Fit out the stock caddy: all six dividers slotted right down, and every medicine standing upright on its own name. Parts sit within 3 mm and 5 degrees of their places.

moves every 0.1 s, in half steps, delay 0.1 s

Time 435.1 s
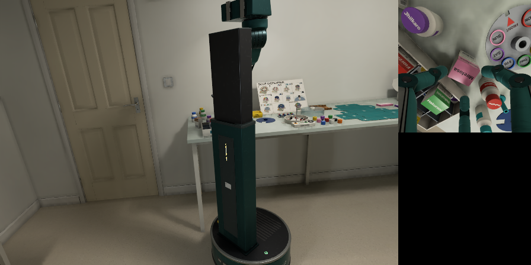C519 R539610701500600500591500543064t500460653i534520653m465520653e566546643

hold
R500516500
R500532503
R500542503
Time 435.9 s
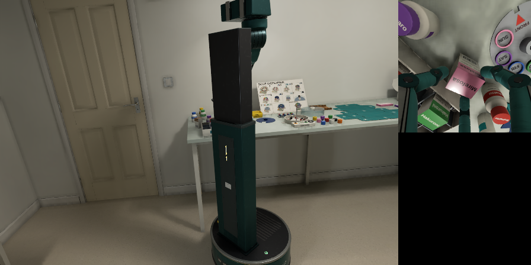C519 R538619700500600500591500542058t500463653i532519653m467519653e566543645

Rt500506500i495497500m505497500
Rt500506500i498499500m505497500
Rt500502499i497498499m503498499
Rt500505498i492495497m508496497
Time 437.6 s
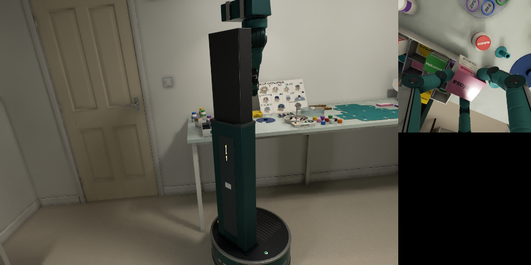C519 R564595686500600501600500498046t500470652i528516652m472516652e579561624

R575490454500538500500
R575494457500538500500
R575494457499538499500
R573496455499538499500
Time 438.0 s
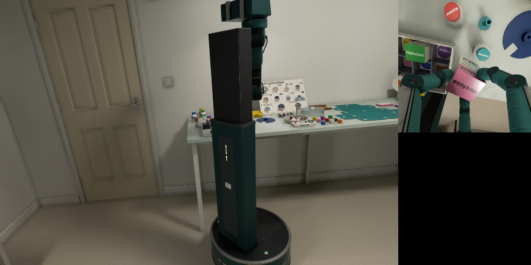C519 R580592676500600501595501470046t500470652i528516652m472516652e584565613

R573498455499538499500
R573500455500538500500
R576500455500538500500
R576500455499538499500
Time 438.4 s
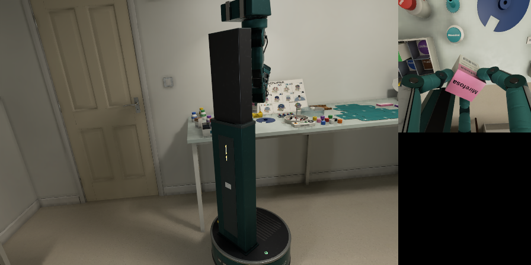C519 R596592667499600501583501444046t500470652i528516652m472516652e587568605

R575500454499538499500
R573500455499538499500i486493495m513494496
R573502455499538499500i486493495m513494496
R575500457499538499500i486493495m513494496
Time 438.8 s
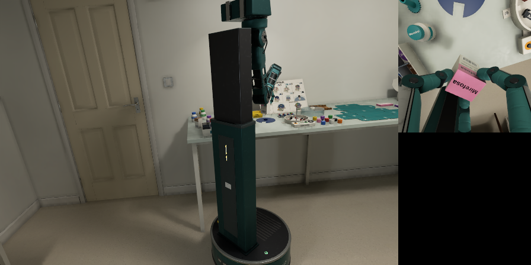C519 R613592657499600500563501423046t500470652i528516652m472516652e590569599

R575500457499538499500i486493495m513494495
R575500457499538499500i486493495m513494495
R573500455500538500500i486493495m514494495
R573500455501538499500i486493495m513494496
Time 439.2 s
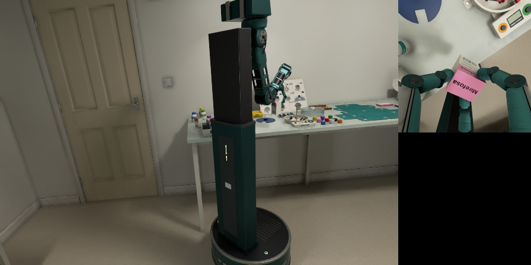C519 R629592648499600500539500408046t500470652i528516652m472516652e593569596

R573500455499538499500i486493495m513494496
R573500455499538499500i486493495m513494496
R575500457499538499500i486493495m514494495
R576500455499538499500i486493495m514494495
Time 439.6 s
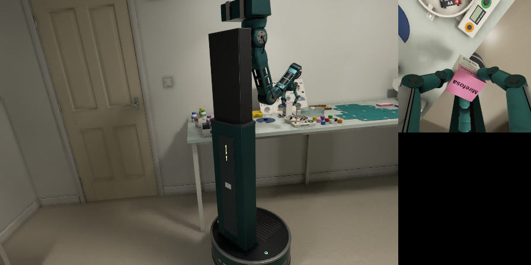C519 R646592638499600500511500401046t500470652i528516652m472516652e598568594

R575500454499538499500i486493495m514494495
R573500455499538499500i486493495m514494495
R573500455499538499500i486493495m514494495
R573500455501538499500i486493495m514494495
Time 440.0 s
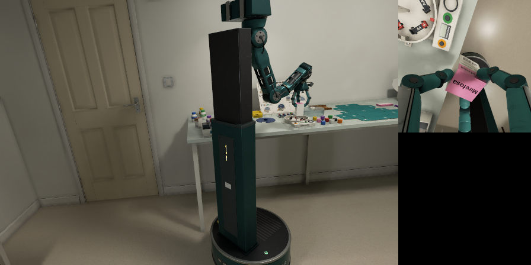C519 R662592629499600500482500402046t500470652i528516652m472516652e605566592

R575500457501538499500i486493495m514495495
R573500455499538499500i486494495m514495495
R573500455499538499500i486494495m514495496
R575500457499538499500i486494495m514495496
